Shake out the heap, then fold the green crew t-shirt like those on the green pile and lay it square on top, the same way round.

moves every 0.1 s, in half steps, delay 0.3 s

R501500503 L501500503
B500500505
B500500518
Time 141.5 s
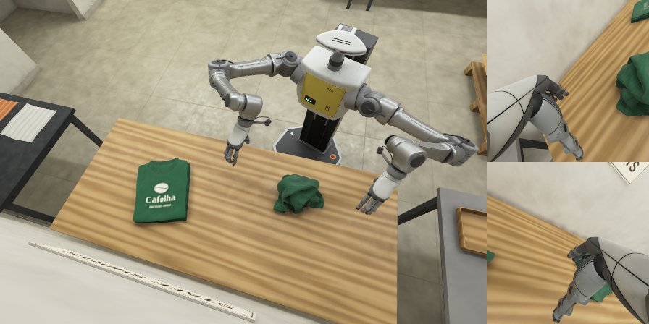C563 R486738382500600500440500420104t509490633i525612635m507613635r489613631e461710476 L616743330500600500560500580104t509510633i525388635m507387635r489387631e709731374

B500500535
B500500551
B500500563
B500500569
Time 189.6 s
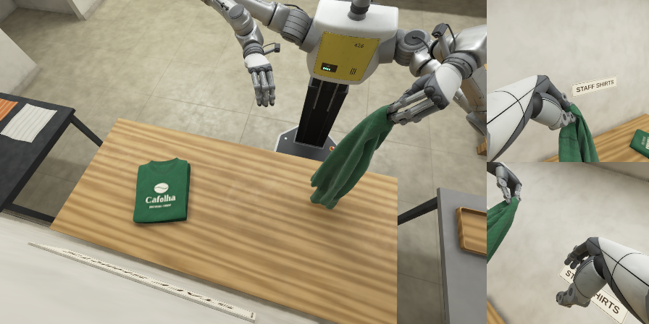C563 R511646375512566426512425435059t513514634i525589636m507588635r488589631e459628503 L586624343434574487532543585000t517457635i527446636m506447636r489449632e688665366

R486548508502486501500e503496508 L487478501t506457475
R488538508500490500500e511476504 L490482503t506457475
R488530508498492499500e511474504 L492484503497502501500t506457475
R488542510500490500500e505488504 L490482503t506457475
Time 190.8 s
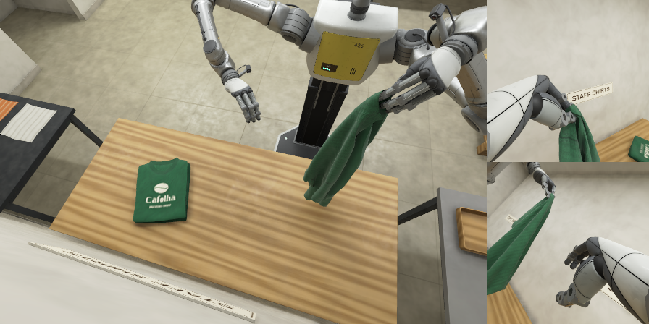C563 R500674380532566432528425440059t513514634i525589636m507588635r488589631e457635507 L575611342433573487535546582000t517457635i527446636m506447636r489449632e676655364

L495492502499502502500t506457475
R501502503 Lt506457475
Lt506457475
Lt506457475
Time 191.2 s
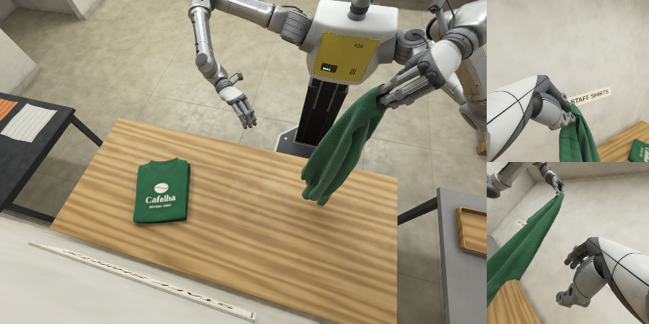C563 R497682381537566435532425442059t513514634i525589636m507588635r488589631e456637505 L572607342433573487535547581000t517457635i527446636m506447636r489449632e673652364

Lt506457475
R501502503 Lt506457475
R502502501 L504500501t506457475
Lt506457475
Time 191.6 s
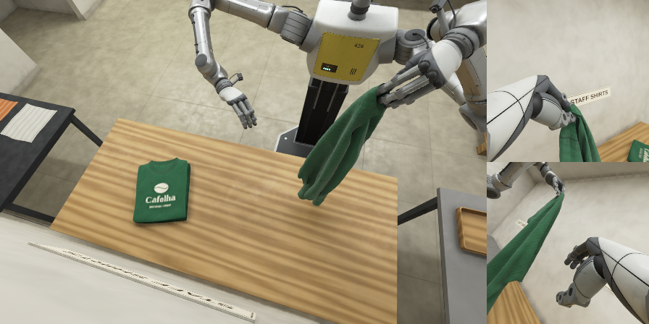C563 R497682381536566435532425442059t513514634i525589636m507588635r488589631e456636505 L573607342432572487535547581000t517457635i527446636m506447636r489449632e673653364

R504500501501500503500 Lt506457475
L504500501t506457475
R503500503500500500500 Lt506457475
R501500503 Lt506457475
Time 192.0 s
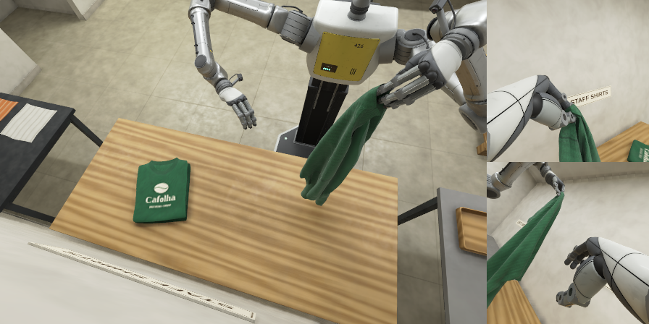C563 R497682381536567435533426442059t512514634i525589636m507588635r488589631e456636505 L573607342432572487535547581000t517457635i527446636m506447636r489449632e673653364

Lt506457475
Lt506457475
Lt506457475
Lt506457475
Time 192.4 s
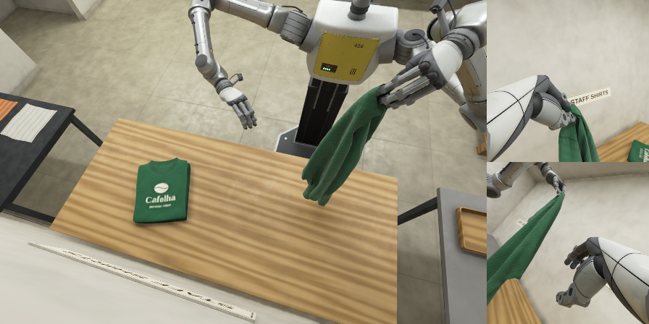C563 R497682381536567435533426442059t513514634i525589636m507588635r488589631e456636505 L573607342432572487535547581000t517457635i527446636m506447636r489449632e673653364

Lt506457475
Lt506457475
Lt506457475
Lt506457475
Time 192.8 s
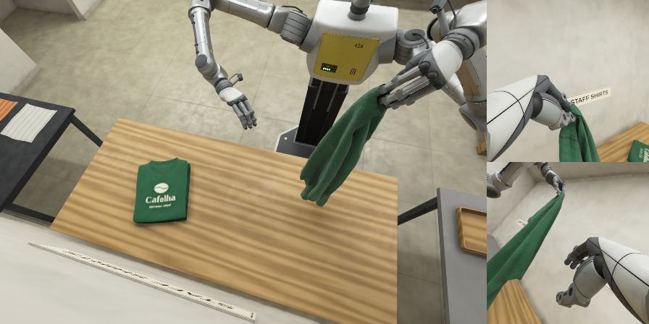C563 R497682381536567435532426442059t513514634i525589636m507588635r488589631e456636505 L573607342432572487535547581000t517457635i527446636m506447636r489449632e673653364

Lt506457475
Lt506457475
Lt506457475
Lt506457475
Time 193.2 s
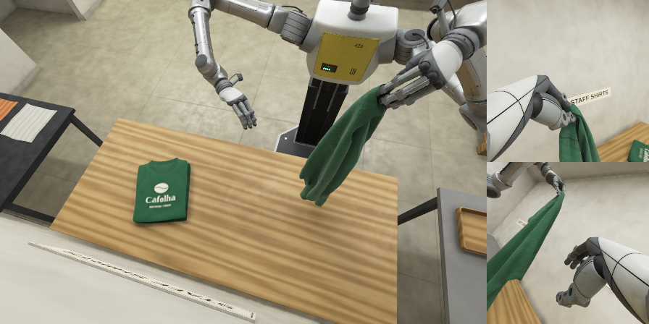C563 R497682381536567435532426442059t512514634i525589636m507588635r488589631e456636505 L573607342432572487535547581000t517457635i527446636m506447636r489449632e673653364

Lt506457475
Lt506457475
Lt506457475
L503500503500502500500t506457475
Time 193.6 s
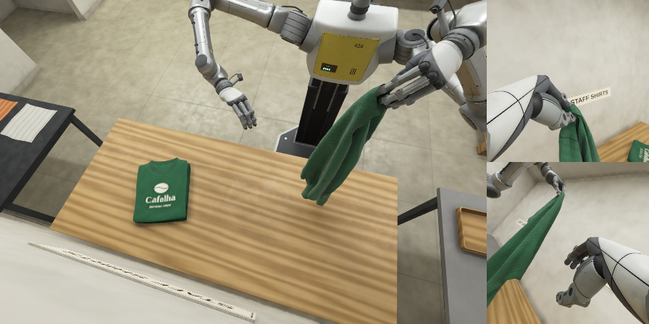C563 R497682381536567435532426442059t513514634i525589636m507588635r488589631e456636505 L573607342432572487535547581000t517457635i527446636m506447636r489449632e673653364

L505502504500510500500t506457475
L509506505500520500500t506457475
L509506504500528500500t506457475
L509506504500528500500t506457475
L509506505499528502500t506457475
L508506507499528502500t506457475
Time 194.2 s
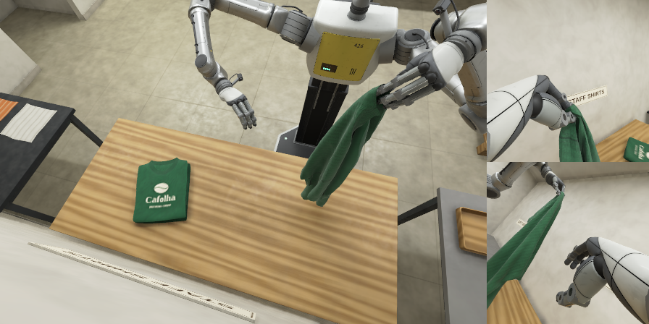C563 R497682381536567435532426442059t513514634i525589636m507588635r488589631e456636505 L573608342432573494543547577000t517457635i527446636m506447636r489449632e674655363

L509506505500528500500t506457475
L509506505500528500500t506457475
L507508505500528500500t506457476
L507508505500528500500t506457476
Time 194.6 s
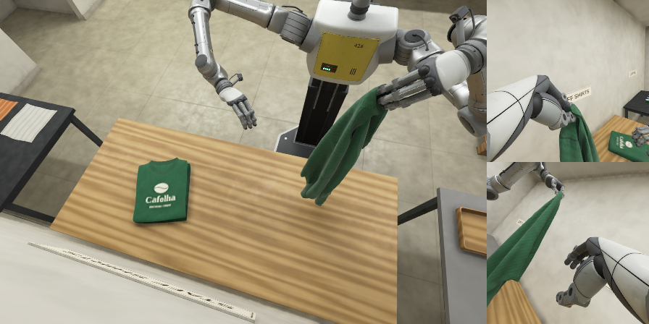C563 R497682381536567435532426442059t513514634i525589636m507588635r488589631e456636505 L575609343431572508557547567000t517457635i527446636m506447636r489449632e675659363

L507508505500528500500t506457476
L507506505500528500500t506458476
L507506505500528500500t506458476
L506506507500528500500t506458476
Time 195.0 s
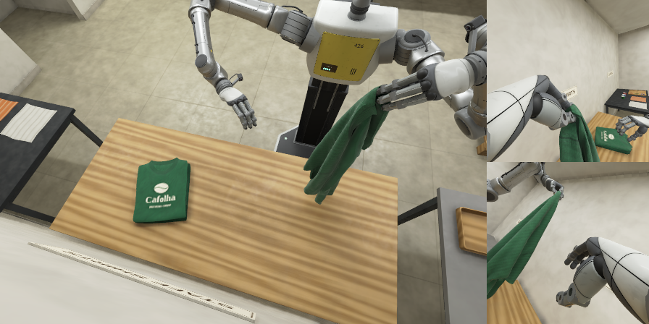C563 R497682381536567435532426442059t513514634i525589636m507588635r488589631e456636505 L576611344435573521570547554000t517456635i527446636m506447636r489449632e673661362

L506506507502528501500t506458476
L505506508500528500500t506458476
L503508510500528500500t506458475
L503506510500528500500t506458475
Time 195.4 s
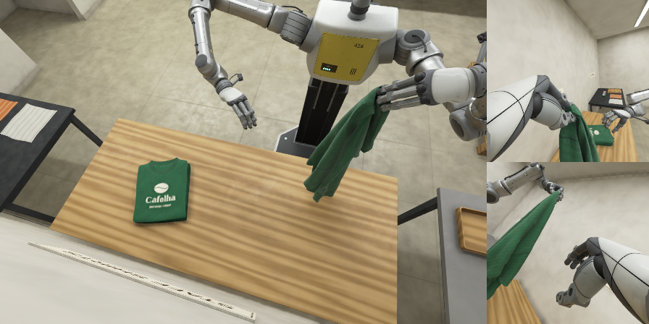C563 R497682381536567435532426442059t513514634i525589636m507588635r488589631e456636505 L577612346440573533579547539000t517456635i527446636m506447636r489449632e669662362

L503506510500528500500t506458475
L503506510500528500500t506458476
L502508511500528500500t506458476
L503508510501528498500t506458476
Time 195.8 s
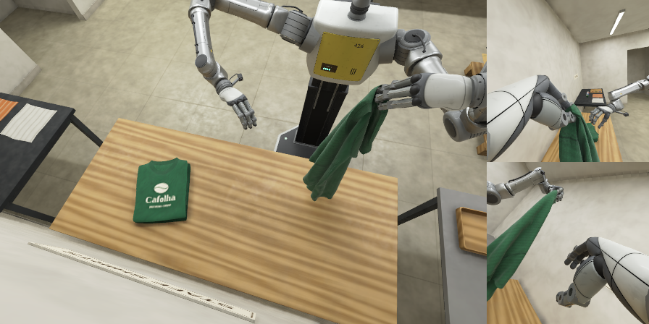C563 R497682381536567435532426442059t513514634i525589636m507588635r488589631e456636505 L577614347448572545585547523000t517456634i527446636m506447636r489449632e663661361

L503506510501528498500t506458475
L503506510500528500500t506458475
L502506511500528500500t506458475
L502508511500528500500t506458476
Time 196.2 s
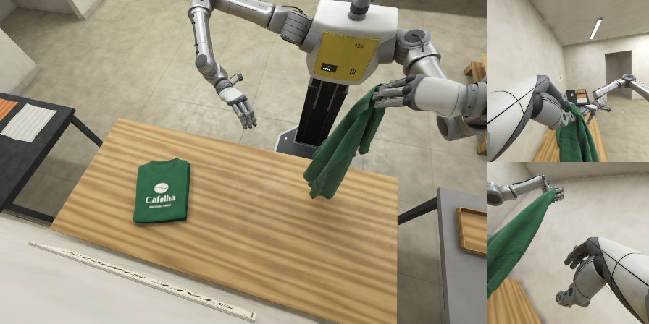C563 R497682381536567435532426442059t513514634i525589636m507588635r488589631e456636505 L578615349458573555588547506000t517456634i527446636m506447636r489449632e657659361

L502506511500528500500t506458476
L502506511500526500500t506458475
L503504508500516500500t506458475
Lt506458475
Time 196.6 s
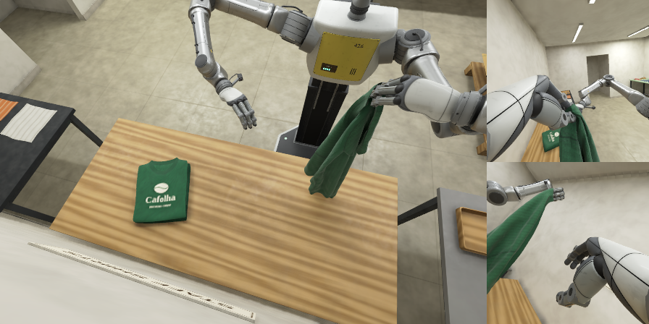C563 R497682381536567435532426442059t513514634i525589636m507588635r488589631e456636505 L578617351470572562587547488000t517456634i527446636m506446636r489449632e650657362

L504500501t506458476
Lt506458476
Lt506458475
Lt506458475
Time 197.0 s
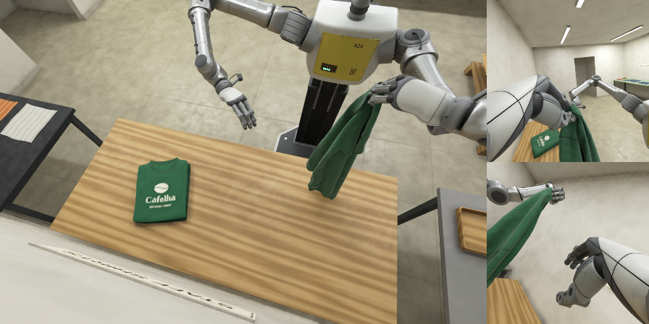C563 R497683381536567435532426442059t513514634i525589636m507588635r488589631e456636505 L579617352476572565586547480000t517456634i527446636m506446636r489449632e647655362

Lt506458475
L503500503t506458476
Lt506458476
Lt506458475
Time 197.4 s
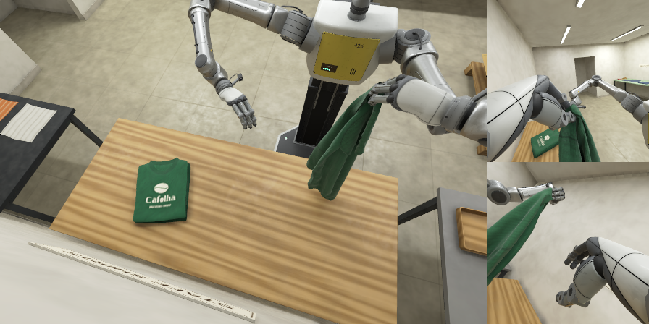C563 R497682381536567435532426442059t513514634i525589636m507588635r488589631e456636505 L578617352476572565586547480000t517456634i527446636m506446636r489449632e647655362

Lt506458475
Lt506458475
Lt506458476
Lt506458476
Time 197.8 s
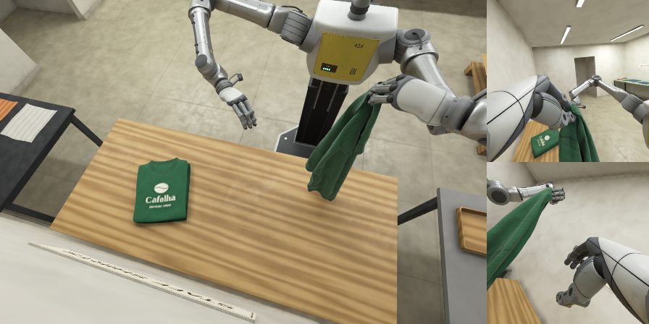C563 R497682381536567435532426442059t512514634i525589636m507588635r488589631e456636505 L578617352476572565586547480000t517456634i527446636m506446636r489449632e647655362

Lt506458475
Lt506458475
Lt506458475
Lt506458476
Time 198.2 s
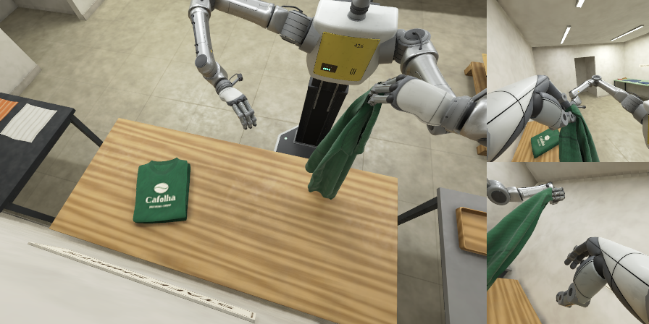C563 R497682381536567435532426442059t513514634i525589636m507588635r488589631e456636505 L578617352476572565586547480000t517456634i527446636m506446636r489449632e647655362

Lt506458476
Lt506458475
Lt506458475
Lt506458475
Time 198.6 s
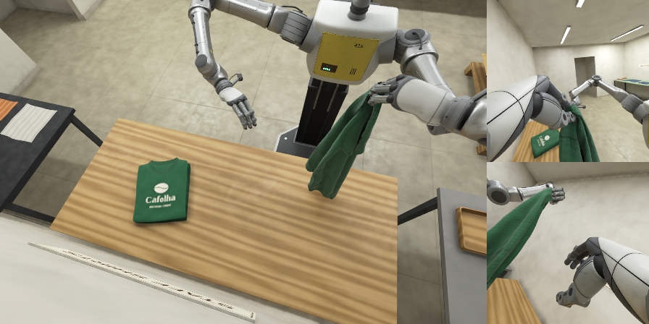C563 R497682381536567435532426442059t513514634i525589636m507588635r488589631e456636505 L578617352476572565586547480000t517456634i527446636m506446636r489449632e647655362

Lt506458476
Lt506458476
Lt506458475
L503500503498502499500t506458475
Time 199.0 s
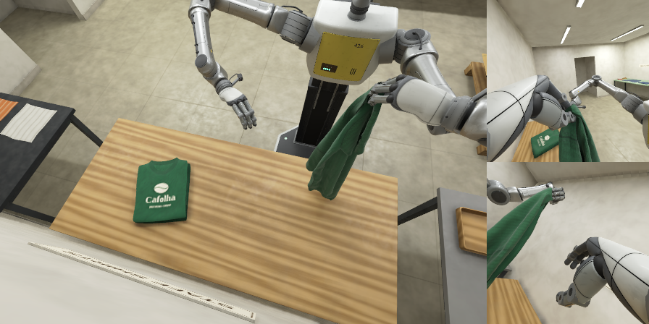C563 R497682381536567435532426442059t513514634i525589636m507588635r488589631e456636505 L578617352476572565586547480000t517456634i527446636m506446636r489449632e647655362

L502500507489504502500t506458475
L502498511478506502500t506458476
L501496513471508504500t506458476e504468506
L501494515468508505500t506458475e510464506
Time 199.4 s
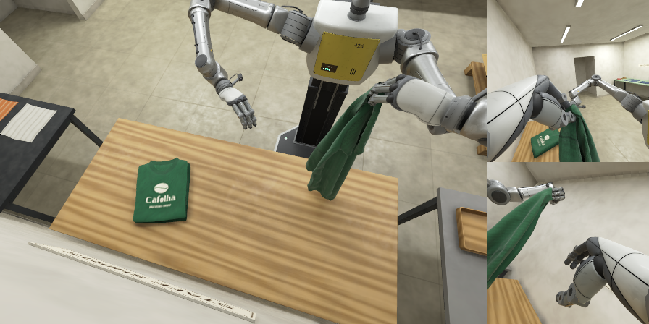C563 R497682381536567435532426442059t513514634i525589636m507588635r488589631e456636505 L578617352476574563586547478000t517456634i527446636m506446636r489449632e647654362

L503496514468508505500t506458475e517466506
L503498514469508503500t506458476e517466506
L501498513469508503500t506458476e512470507
L501498513468508505500t506458476
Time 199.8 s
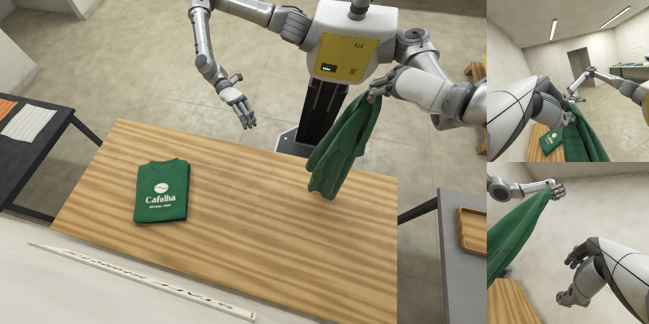C563 R497682381536567435532426442059t512514634i525589636m507588635r488589631e456636505 L578617354477585547583543463000t517456634i527446636m506446636r489449632e649648363

L501498513468508505500t506458476e507480505
L501498513469506503500t506458476e515476506
L503498514469506503500t506458476e515480506
L503500514469508503500t506458475e509490505
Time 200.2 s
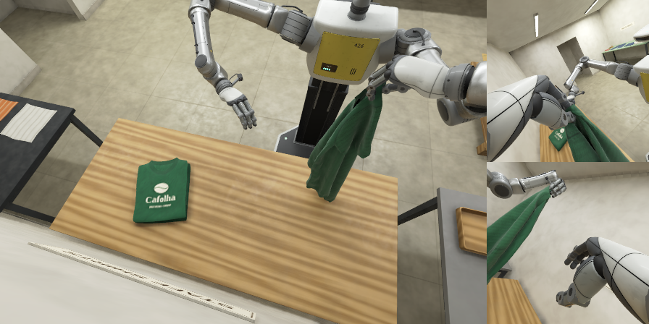C563 R497683381536567435532426442059t512514634i525589636m507588635r488589631e456636505 L578617356477593528579535450000t517456634i527446636m506446636r489449632e651643364

L503498514470508506500t506458475e514486503
L501498515470508506500t506458476e521480506
L502500516469508503500t506458476e519482505
L503500514469508503500t506458476e511490504
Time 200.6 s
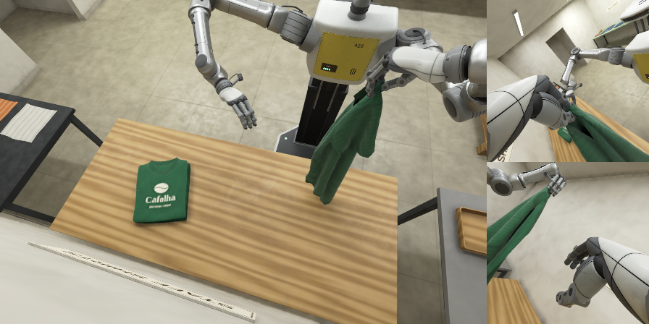C563 R497682381536567435532426442059t513514634i525589636m507588635r488589631e456636505 L578617357475596508576525439000t517456634i527446636m506447636r489449632e654640365

L503500510480506503500t506458476
Lt506458476
L502500501t506458476
Lt506459476
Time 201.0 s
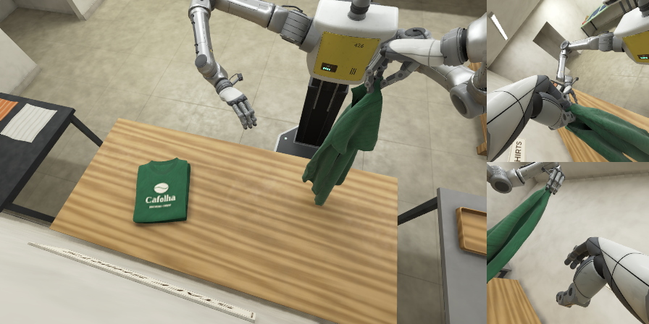C563 R497682381536567435532426442059t512514634i525589636m507588635r488589631e456636505 L577617359473596491572514432000t518456634i527445636m506446636r489449632e657638366

Lt506459476
Lt506459476
Lt506458476
R504498501 Lt506458476
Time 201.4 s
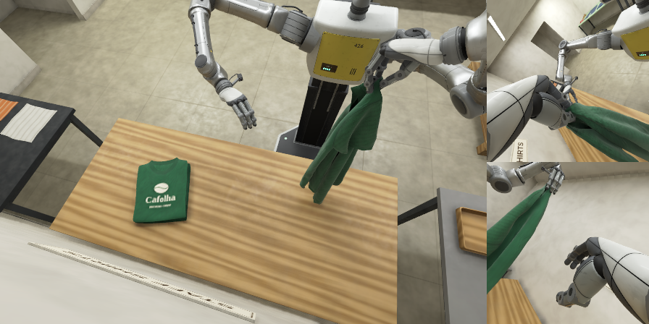C563 R497683381536567435532426442059t513514634i525589636m507588635r488589631e456636505 L577617358473596491572514431000t518456634i527445636m506446636r489449632e657638366

R508496501502500494500 Lt506459476
R515492499505500487500 Lt506459476
R522490498508500479500 Lt506459476
R529484496511502472500 Lt506458476
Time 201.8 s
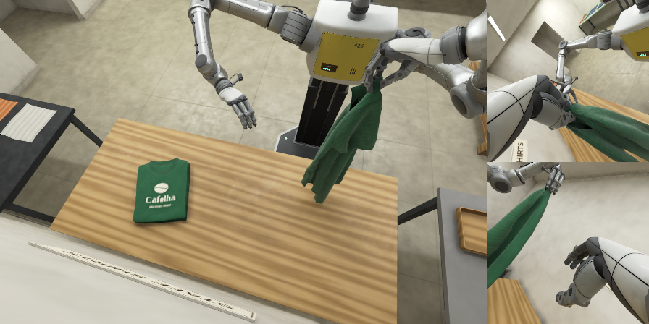C563 R498682381537567435531425441059t513514634i525589636m507588635r488589631e456636504 L577617358473596491572514431000t518456634i527445636m506446636r489449632e657638366

R536480495514502463500 Lt506458476
R543474493519502456500e498500478 Lt506459476
R548468493522502448500 Lt506459476
R551464490526502439500 Lt506459476
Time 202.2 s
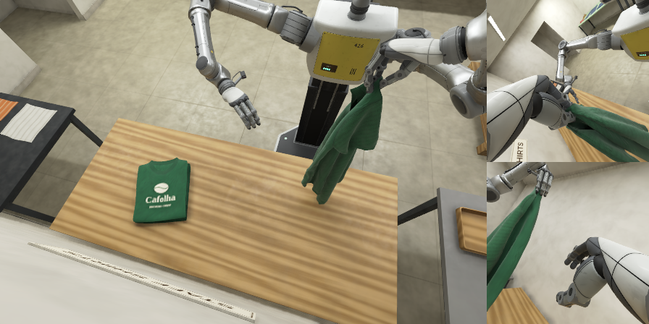C563 R504679380549563440516426435059t513514634i525589636m507588635r488589631e456635502 L577617358473596491572514431000t518456634i527445636m506446636r489449632e657638366

R554458487528500432500 Lt506458476
R556456483533500425500e497502464 Lt506458476
R557452481536500417500e495508462 Lt506459476
R553450480541500411500e494512459 L503500503t506459476
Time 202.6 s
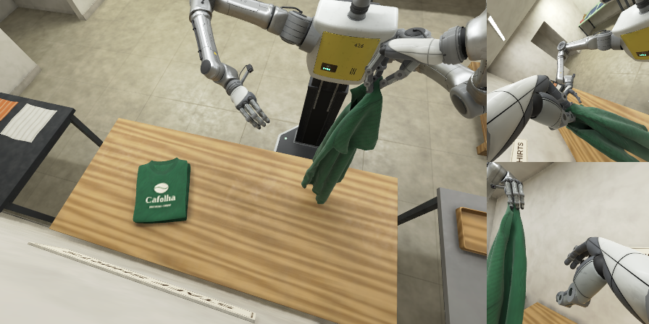C563 R514671377572548450487439422059t513514634i525589636m507588635r488589631e456634496 L577617359473596491572514431000t518456634i527445636m506446636r489449632e657638366

R548448476545500404500e496512455 Lt506459476
R539452470549500399500e497514452 Lt506458476
R533458465553500394500e495522451 Lt506458476
R526462461556500387500e494528448 Lt506459476
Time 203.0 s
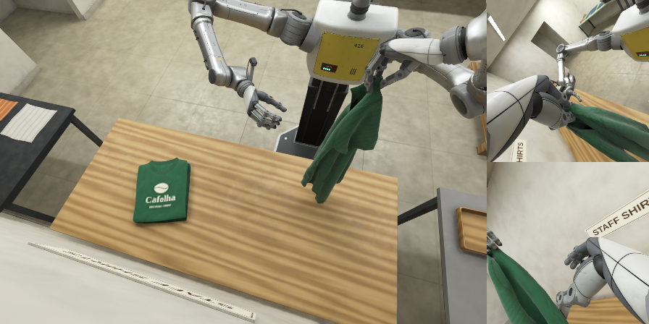C563 R526659373591509459461482410059t513514634i525589636m507588635r488589631e455636488 L577617359473596491572514431000t518456634i527445636m506446636r489449632e657638366

R516472457561500380500e494534448 Lt506459476
R507486453564500377500e497536447 Lt506459476
R503502454568500374500e495544451 Lt506458476
R498518454571500371500e494552455 Lt506458476
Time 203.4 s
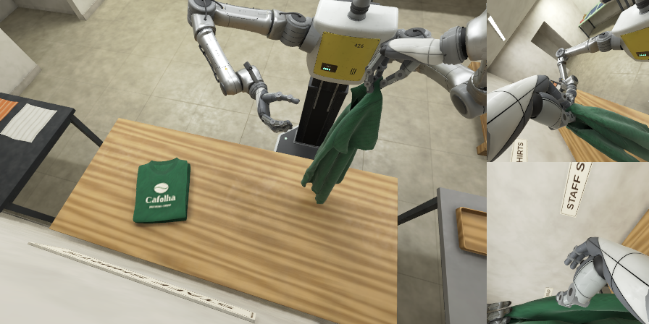C563 R531649364577458452474548416059t513514634i525589636m507588635r488589631e454641478 L577617358473596491572514431000t518456634i527445636m506446636r489449632e657638366

R494534455574500368500e495558457 Lt506459476
R492548459577502367500e495562464 Lt506459476
R491562467579504367500e496564471 Lt506459476
R490570475577508371500e495566479 Lt506458476
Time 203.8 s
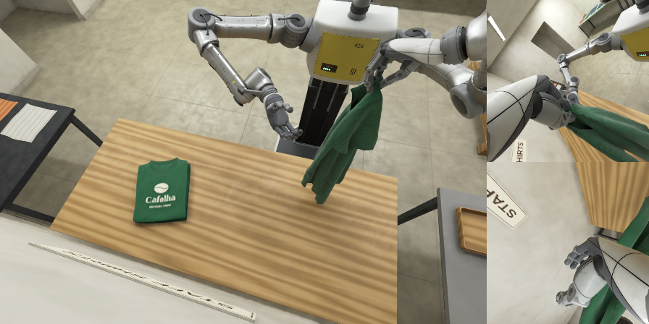C563 R528651353526441424538579452059t513514634i525589636m507588635r488589631e453651469 L577617358473596491572514431000t518456634i527445636m506446636r489449632e657638366

R485574484576510375500e495562490 Lt506458476
R482576491574514379500e494564498 Lt506459476
R478572500572516384500e495560507 Lt506459476
R480570507570516390500e495552513 Lt506459476
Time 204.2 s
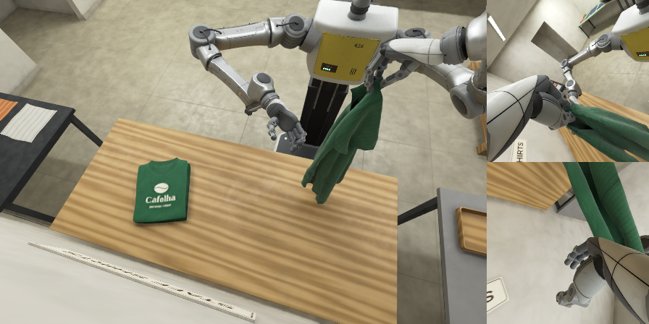C563 R524667346485489402594531483059t513514634i525589636m507588635r488589631e452664465 L577617358473596491572514431000t518456634i527445636m506446636r489449632e657638366

R482564514568518395500e495546518 Lt506458476
R486560520567518397500e497548520 Lt506458476
R490552526566518401500e498546523 Lt506459476
R495546530562516406500e496538528 Lt506459476
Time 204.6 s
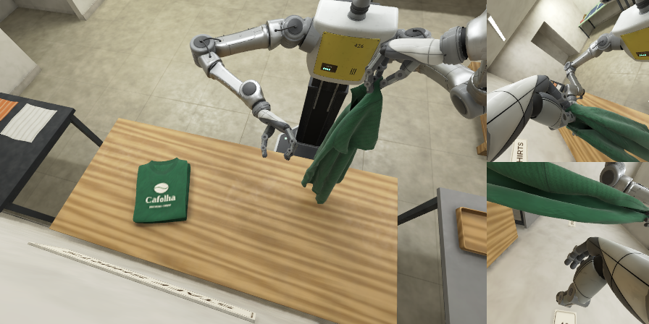C563 R519684347491551414589465470059t513514634i525589636m507588635r488589631e451674468 L577617358473596491572514431000t518456634i527445636m506446636r489449632e657638366

R499540532558516409500e496536526 Lt506459476
R500532532557514413500e499538525 Lt506458476
R502520533556512416500e499530525 Lt506458476
R507514533552510421500e501530526 Lt506459476
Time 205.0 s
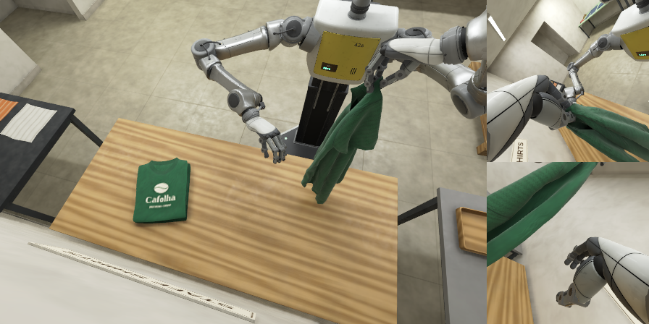C563 R519695353529577443547437438059t513514634i525589636m507588635r488589631e450682473 L577617358473596491572514431000t518456634i527445636m506446636r489449632e657638366

R507510533547510428500e501530524 Lt506459476
R504504529545508434500e500522523 Lt506459476
R503500527541506437500e500520522 Lt506458476
R501496524537506442500e501518520 Lt506458476
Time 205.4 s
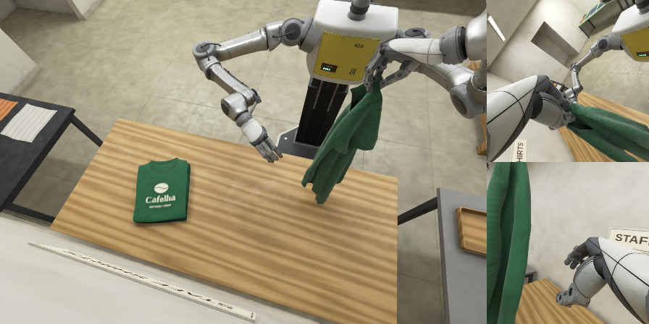C563 R522697361568565467507449414059t513514634i525589636m507588635r488589631e450689479 L577617359473596491572514431000t518456634i527445636m506446636r489449632e657637366

R501494524533506448500e503520520 Lt506459476
R502494522530504456500e502516518 Lt506459476
R502492518525502462500e501512513 Lt506459476
R501494513521500467500e501510509 Lt506458476
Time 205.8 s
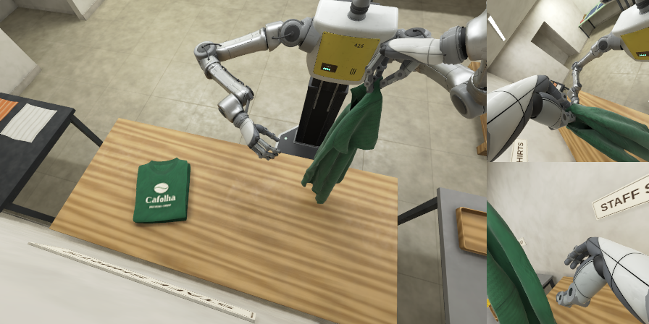C563 R522696366590539478487476404059t513514634i525589636m507588635r488589631e450693484 L577617358473596491572514431000t518456634i527445636m506446636r489449632e657638366

R500496511516500474500e501510509 Lt506458476
R501496509512500481500 Lt506459476
R501498509507500488500 Lt506459476
Lt506459476
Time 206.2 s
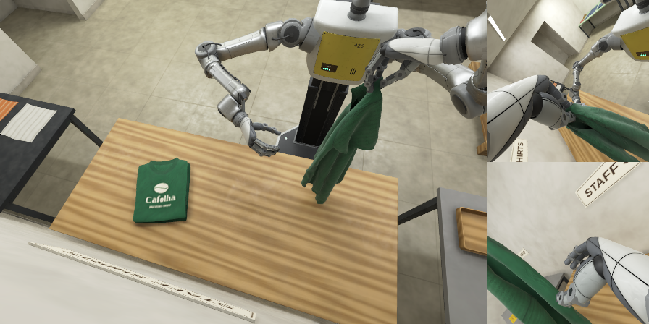C563 R522693369596519482482496402059t513514634i525589636m507588635r488589631e451694487 L577617358473596491572514431000t518456634i527445636m506446636r489449632e657638366

R503500503501500498500 Lt506458476
Lt506458476
Lt506459476
Lt506459476
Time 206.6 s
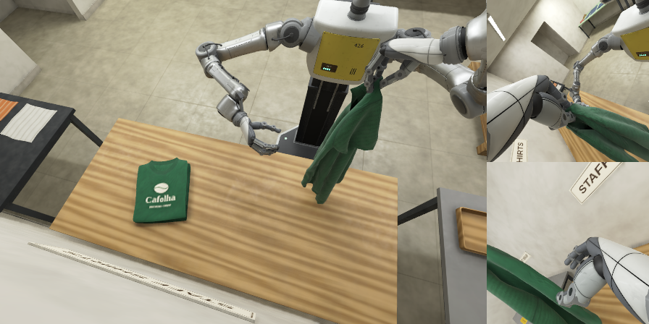C563 R522693370597514482482500402059t513514634i525589636m507588635r488589631e451695488 L577617359473596491572514431000t518456634i527445636m506446636r489449632e657638366

R515500506 Lt506459476
R541502511500498500500 Lt506458476
R564502516498496499500 Lt506458476
R572504519499494497500e497476480 Lt506459476
R573504522499492497500e505522481 Lt506459476
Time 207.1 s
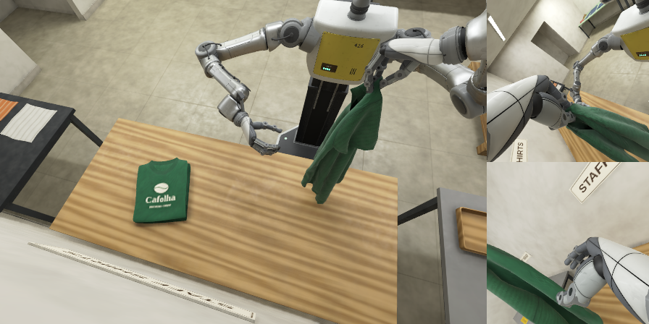C563 R526693370598514483483500402059t513514634i525589636m507588635r488589631e450693487 L577617359473596491572514431000t518456634i527445636m506446636r489449632e657638366

R575504522501492498500 Lt506459476
R575504522499494497500 Lt506458476
R574502520499496497500 Lt506458476
R565502514499494497500 Lt506459476
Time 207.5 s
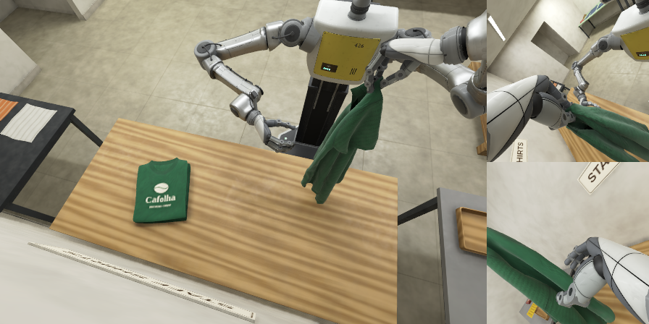C563 R540694374598512488488500401059t513514634i525589636m507588635r488589631e451696483 L577617358473596491572514432000t518456634i527445636m506446636r489449632e657638366

R553502501499492497500 Lt506459476
R541500492498492499500 Lt506459476
R537502488500492500500 Lt506458476
R534502489500492500500 Lt506458476
